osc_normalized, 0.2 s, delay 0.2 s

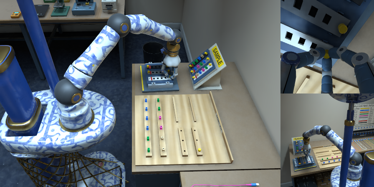R 523 335 65, 0 0 -100, 100 1 0, 7, tips 0 -13 146, 9 5 146, -9 5 146. Base. Camera 349 -694 962, 0 70 -71, 100 -1 -1

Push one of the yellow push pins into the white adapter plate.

[0.000, -0.001, -0.018, 0.000, 0.000, 0.000, 1.00, 0.000, 0.000, 0.000, 0.000, 0.000, 0.000, 0.000, 0.000, 0.000, 0.000, 0.000, 0.000]
